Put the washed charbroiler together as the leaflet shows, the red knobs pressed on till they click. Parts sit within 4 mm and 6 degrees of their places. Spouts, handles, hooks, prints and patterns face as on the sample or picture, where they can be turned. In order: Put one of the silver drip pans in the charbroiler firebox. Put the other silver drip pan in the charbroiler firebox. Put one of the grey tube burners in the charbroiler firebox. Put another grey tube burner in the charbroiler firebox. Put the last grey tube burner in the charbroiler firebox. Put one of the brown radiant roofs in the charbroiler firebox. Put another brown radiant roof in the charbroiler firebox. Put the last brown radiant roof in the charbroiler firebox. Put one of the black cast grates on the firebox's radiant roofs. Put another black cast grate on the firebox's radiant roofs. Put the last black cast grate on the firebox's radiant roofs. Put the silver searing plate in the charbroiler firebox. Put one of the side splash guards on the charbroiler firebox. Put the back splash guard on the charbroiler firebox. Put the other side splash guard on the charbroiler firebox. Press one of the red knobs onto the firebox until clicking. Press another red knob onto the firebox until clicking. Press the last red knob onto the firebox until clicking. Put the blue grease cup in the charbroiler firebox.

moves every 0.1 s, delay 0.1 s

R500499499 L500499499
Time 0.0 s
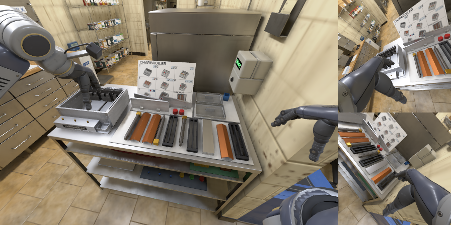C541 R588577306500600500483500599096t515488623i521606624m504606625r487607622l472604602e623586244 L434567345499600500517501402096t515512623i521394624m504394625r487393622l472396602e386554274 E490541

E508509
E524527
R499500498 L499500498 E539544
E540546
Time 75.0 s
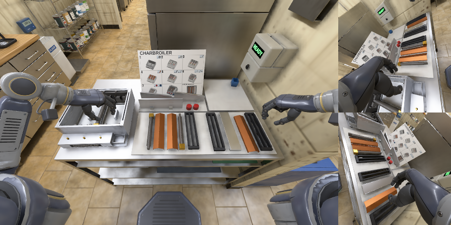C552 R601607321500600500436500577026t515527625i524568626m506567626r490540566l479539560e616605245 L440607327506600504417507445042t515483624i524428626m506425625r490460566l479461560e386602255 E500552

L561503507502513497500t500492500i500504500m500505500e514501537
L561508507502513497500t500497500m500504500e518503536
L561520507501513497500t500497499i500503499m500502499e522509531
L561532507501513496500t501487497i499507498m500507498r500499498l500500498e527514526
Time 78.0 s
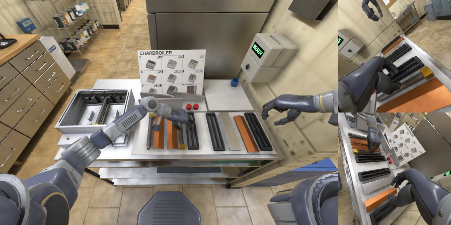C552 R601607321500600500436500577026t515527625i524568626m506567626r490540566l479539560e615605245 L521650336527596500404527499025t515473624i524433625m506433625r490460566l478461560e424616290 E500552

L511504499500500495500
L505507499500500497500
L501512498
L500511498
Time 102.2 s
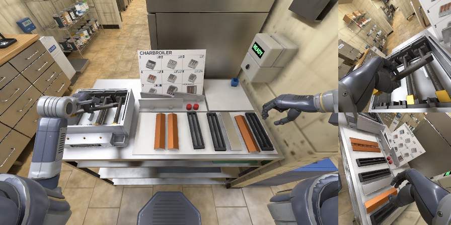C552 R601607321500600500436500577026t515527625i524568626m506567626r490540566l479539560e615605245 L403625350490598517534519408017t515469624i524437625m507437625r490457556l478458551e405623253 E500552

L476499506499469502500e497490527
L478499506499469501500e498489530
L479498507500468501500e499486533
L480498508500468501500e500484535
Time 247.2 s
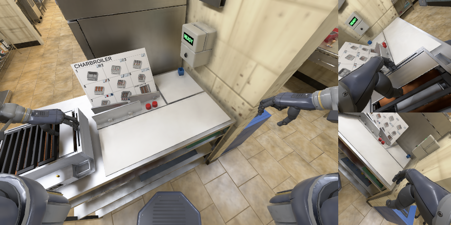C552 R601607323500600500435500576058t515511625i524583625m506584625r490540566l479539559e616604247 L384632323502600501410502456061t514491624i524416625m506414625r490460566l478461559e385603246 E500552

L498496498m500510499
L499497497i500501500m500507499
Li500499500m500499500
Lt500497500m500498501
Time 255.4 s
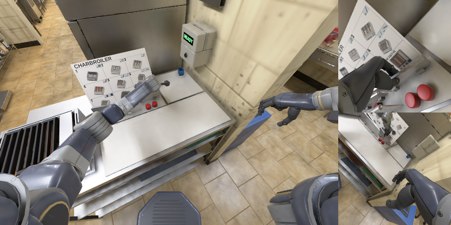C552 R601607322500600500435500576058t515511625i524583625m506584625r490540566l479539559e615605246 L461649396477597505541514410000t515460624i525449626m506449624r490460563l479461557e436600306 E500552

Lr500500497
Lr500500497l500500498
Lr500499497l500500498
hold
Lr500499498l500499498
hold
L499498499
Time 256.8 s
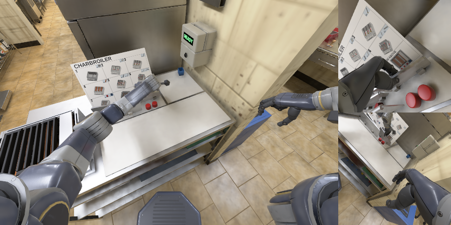C552 R601607322500600500435500576058t515511625i524583625m506584625r490540566l479539559e615605246 L461647396477597505541514410000t515460624i524449626m506449624r490458556l478458551e435600306 E500552

L503447495500508500500e485484505
L505440491500514500500e481484503
L507439486500521501500e477485500
L509444482499527502500e475486497
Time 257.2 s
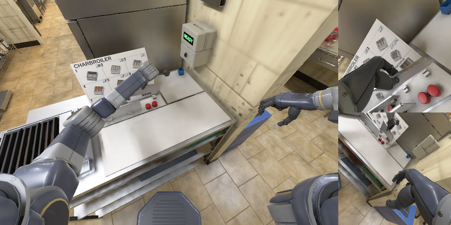C552 R601607322500600500435500576058t515511625i524583625m506584625r490540566l479539559e615604246 L462626394478597508530514406000t515460624i524449626m506449624r490457556l478458551e429594307 E500552

L510456481499531501500e476492494
L511470481500532501500e477497491
L511484481500532501500e478502489
L511493481500532501500m498520487r500499500e481506487
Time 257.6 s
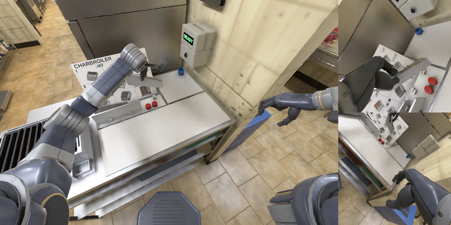C552 R601607322500600500435500576058t515511625i524583625m506584625r490540566l479539559e615605246 L467608387480596517486514402000t515460624i524449626m506449624r490457556l478458551e418591305 E500552

L510498480500532501500e483508486
L510499480501531501500e485507487
L510499480501531500500e488506489
L511499481501532500500e490504491
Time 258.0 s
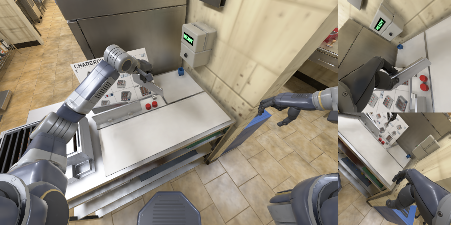C552 R601607322500600500435500576058t515511625i524583625m506584625r490540566l479539559e616605246 L472606379487596525442513420000t515460624i524449626m506448624r490457556l478458551e410593299 E500552

L510498482502532500500
L509499481502531501500
L510499481501531501500
L510499482501530500500
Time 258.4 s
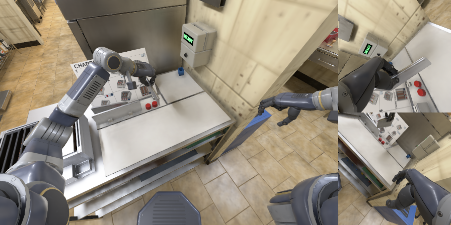C552 R601607322500600500435500576058t515511625i524583625m506584625r490540566l479539559e616604246 L478606372499595531411513456000t515460624i524449626m506448624r490457556l478458551e407595296 E500552

L508498485501527500500
L506498487501522500500
L504498491501514500500
L502499495501506499500
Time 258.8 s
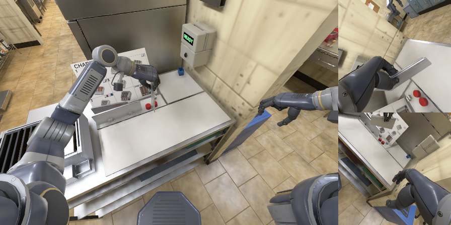C552 R601607322500600500435500576058t515511625i524583625m506584625r490540566l479539559e616604246 L482606365511595530401513495000t515460624i524449626m506448624r490457556l478458551e409595297 E500552

L500499498500502499500
hold
hold
L499498498
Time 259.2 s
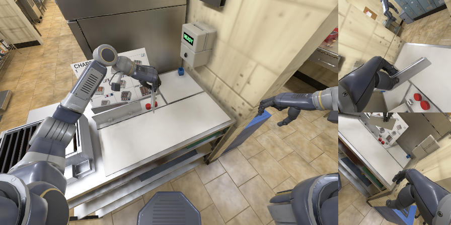C552 R601607322500600500435500576058t515511625i524583625m506584625r490540566l479539559e616604246 L483606364513594530401514501000t515460624i524449626m506448624r490457556l478458551e409596297 E500552

B500500501
B499504508
B497512522
B494521538
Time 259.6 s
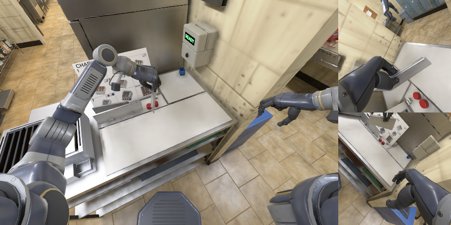C552 R601607322499600500435500576058t515511625i524583625m506584625r490540566l479539559e615604245 L482606364513595530401513501000t515460624i524449626m506448624r490457556l478458551e409596298 E500552

B492528551
B490533561
B489536567
B489536569
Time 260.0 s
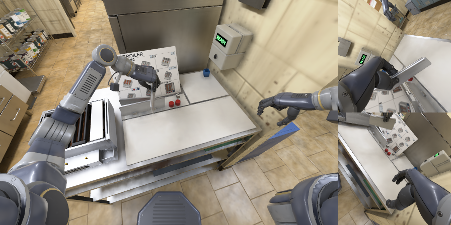C552 R600607322500600500435500576058t515511625i524583625m506584625r490540566l479539559e618604243 L482606364513594530401514500000t515460624i524449626m506448624r490457556l478458551e413596299 E500552

B490534566
B491531559
B492526549
B494519537
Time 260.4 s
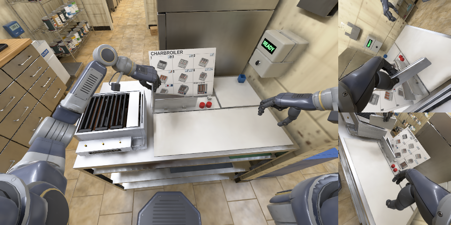C552 R601607322500600500435500576058t515511625i524583625m506584625r490540566l479539559e618604244 L483606364514594530401514501000t515460624i524449626m506448624r490457556l478458551e413596299 E500552

L502498499500500501500 B497511522
hold
hold
hold
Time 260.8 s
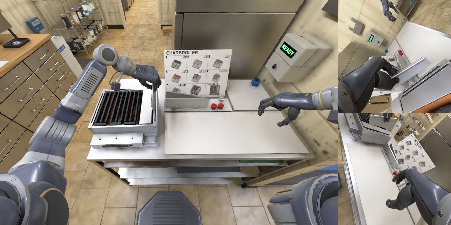C552 R602607322500600500435500576058t515511625i524583625m506584625r490540566l479539559e617604247 L483606365513594530401514501000t515460624i524449626m506448624r490457556l478458551e411595298 E500552

hold
hold
L496498497
hold
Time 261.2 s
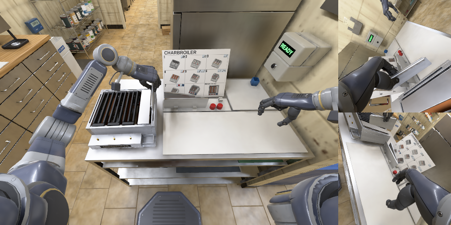C552 R601607322500600500435500576058t515511625i524583625m506584625r490540566l479539559e615604246 L482606364513595530401513501000t515460624i524449626m506448624r490457556l478458551e409595298 E500552

Li491528484m498519488
hold
hold
hold
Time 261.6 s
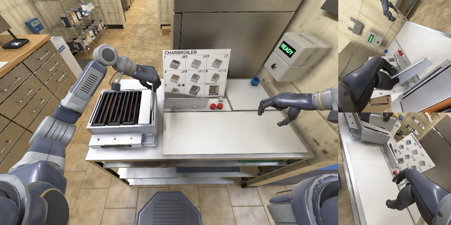C552 R601607322500600500435500576058t515511625i524583625m506584625r490540566l479539559e615604246 L482606364513595530401513501000t515460624i524449626m507448624r490457556l478458551e409595297 E500552

hold
hold
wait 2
L499499498
L499501498500499501500
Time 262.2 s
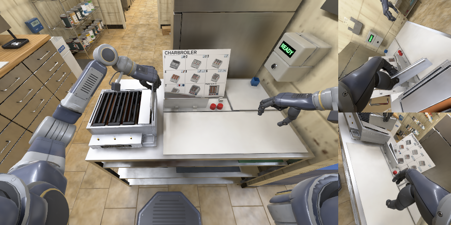C552 R601607322500600500435500576058t515511625i524583625m506584625r490540566l479539559e616604246 L482606364513595530401513501000t515460624i524449626m507448624r490457556l478458551e409595298 E500552

L498503498500498502500
L498503498501497501500
L498504498501497501500
L498504498500497502500
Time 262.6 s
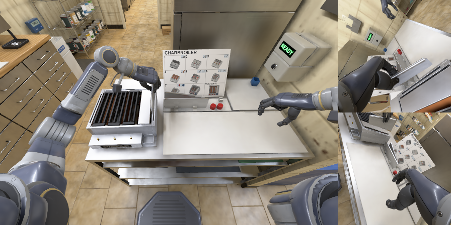C552 R601607322500600500435500576058t515511625i524583625m506584625r490540566l479539559e616604246 L482608364510595531401512498000t515460624i524449626m507448624r490457556l478458551e409596297 E500552

L498504498500497502500
L498504498
L499504498500499501500
L499504498500499501500
